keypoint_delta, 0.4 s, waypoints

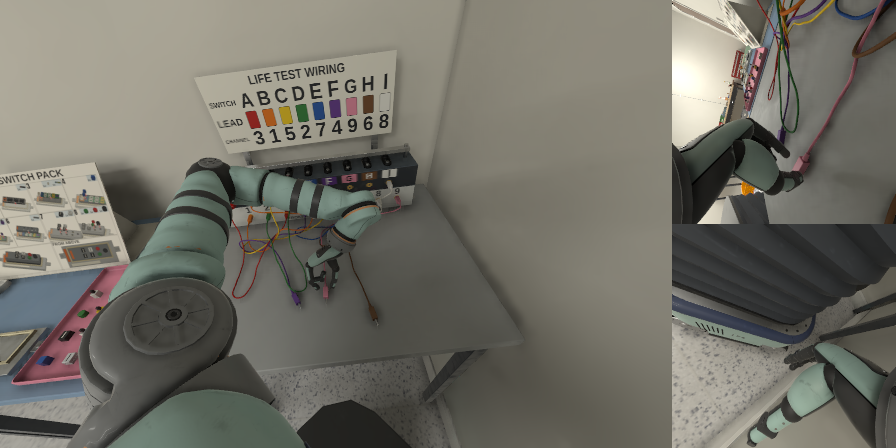R 219 964 -293, 19 88 -44, -23 47 85, 81, tips 13 -10 103, 18 89 104, 3 90 105. L -75 468 287, 3 92 -39, 100 0 7, 12, tips 13 -22 104, 13 -57 105, 6 -37 62. Base. Head 41 37. Camera 1346, -7 68 73, 99 10 0

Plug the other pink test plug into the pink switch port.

R500500499500501500500501500t500500500i500500500m500500500 L499516498505500501497500500t500500500i500499500m499500500 B500500500
